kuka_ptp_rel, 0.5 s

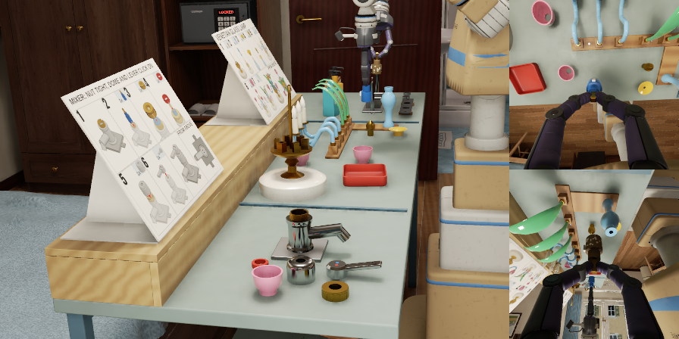R joints 128 52 -118 123 -43 29 -7, 339 -164 242, 0 58 -82, -100 0 0, 1, tips 0 -8 145, 0 9 146. L joints 135 12 -121 112 -55 32 -82, 345 138 217, 0 0 -100, -1 -100 0, 2, tips 0 8 145, 0 -10 146. Torso joints 539. Base. Camera 148 2134 589, 25 -92 -30, -97 -24 -5

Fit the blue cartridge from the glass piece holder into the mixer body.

R: PTP_REL {A1 -0.05, A2 -0.44, A3 0.18, A4 0.02, A5 0.09, A6 -0.17, A7 0.45}
R: GRIP(0.0)
L: PTP_REL {A1 -0.02, A2 0.41, A3 -0.18, A4 0.23, A5 0.06, A6 -0.18, A7 -0.22}
L: GRIP(0.0)
SET_base({forward 0.0, left 23.2, turn_left 0.01})
